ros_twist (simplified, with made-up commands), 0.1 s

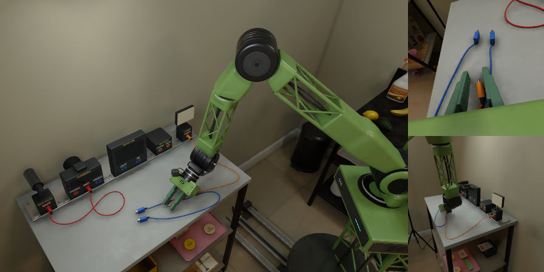R 883 73 8, 55 60 -59, 74 -68 0, 26. Base. Camera 798 797 1000, -3 -76 -65, -100 -2 7

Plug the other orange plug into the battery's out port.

twist: {linear: {x: -0.053, y: -0.057, z: 0.003}, angular: {x: 0.00, y: 0.00, z: 0.00}}
gripper: {position: 0.026}
cmd_vel: {linear: {x: 0.000, y: 0.000}, angular: {z: 0.00}}
